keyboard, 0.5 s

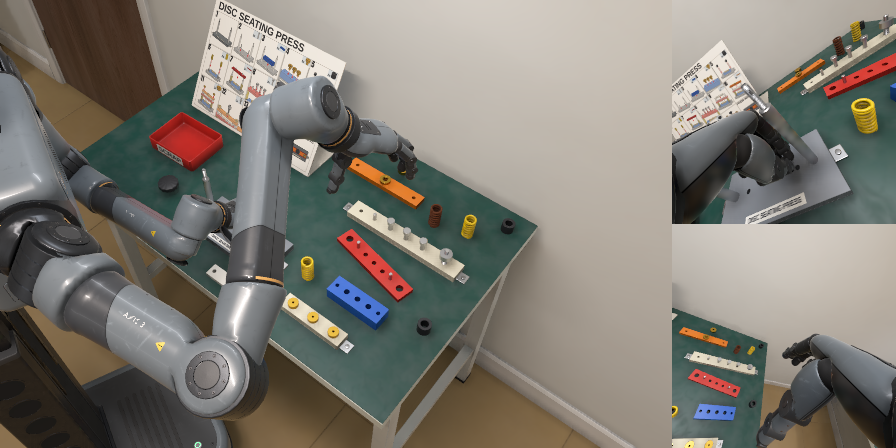R 48 763 698, 0 100 0, 88 0 48, 96, tips 17 -13 122, 29 106 123, 6 107 125, -18 107 121. L -183 1161 872, 9 99 4, -53 9 -84, 0, tips 17 -41 123, 24 -53 124, 6 -55 124, -14 -43 57. Base. Camera 1222, 0 79 62, 100 0 0

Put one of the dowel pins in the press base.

L> d4 f5 s1
